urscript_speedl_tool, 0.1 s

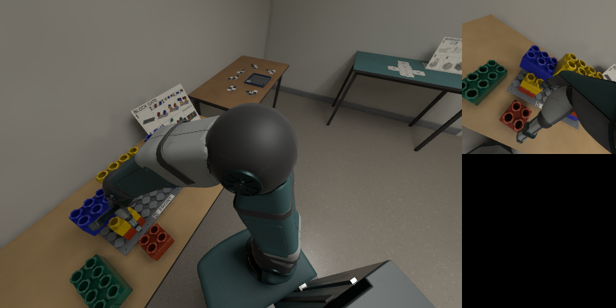R -338 568 204, 9 96 -26, -80 23 55, 96, tips 15 -12 123, 21 105 124, 4 107 125. Base. Camera 856, 0 75 66, 100 0 0

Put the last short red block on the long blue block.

speedl(in_tool([-0.041, 0.049, 0.205, 0.00, 0.00, 0.00]), a=5)
rq_move(1)
set_thumb([0.000, 0.000, 0.000])
set_index([0.000, 0.000, 0.000])
set_middle([0.000, 0.000, 0.000])
set_base([0.000, 0.000, 0.00])
